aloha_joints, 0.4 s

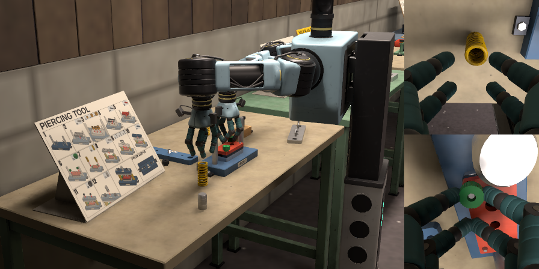R joints 76 40 -92 118 -105 86 101, 379 -96 81, 0 0 -100, -93 37 0, 17, tips 18 -17 130, 19 17 131, -19 5 127, -19 -5 127. L joints 99 52 -109 127 -92 78 -25, 366 158 119, -1 0 -100, -16 -99 0, 33, tips 19 25 131, 19 -25 131, -19 -25 131, -19 25 131. Torso joints 739. Base. Camera -237 1608 665, 37 -88 -30, -92 -38 -1
[1.730, 0.910, -1.898, 2.222, -1.610, 1.353, -0.431, 0.30, 0.019, 0.025, 0.131, 0.019, -0.025, 0.131, -0.019, -0.025, 0.131, -0.019, 0.025, 0.131, 1.327, 0.690, -1.599, 2.061, -1.825, 1.499, 1.757, 0.16, 0.018, -0.017, 0.130, 0.019, 0.017, 0.131, -0.019, 0.005, 0.127, -0.019, -0.005, 0.127, 0.739, 0.000, 0.000, 0.000]

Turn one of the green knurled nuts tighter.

[1.729, 0.910, -1.898, 2.222, -1.610, 1.353, -0.431, 0.30, 0.018, 0.025, 0.131, 0.019, -0.025, 0.131, -0.019, -0.024, 0.131, -0.019, 0.025, 0.131, 1.291, 0.702, -1.553, 2.040, -1.833, 1.520, 2.216, 0.02, 0.018, 0.008, 0.117, 0.019, -0.020, 0.107, -0.019, -0.022, 0.108, -0.019, 0.021, 0.108, 0.739, 0.000, 0.000, 0.000]
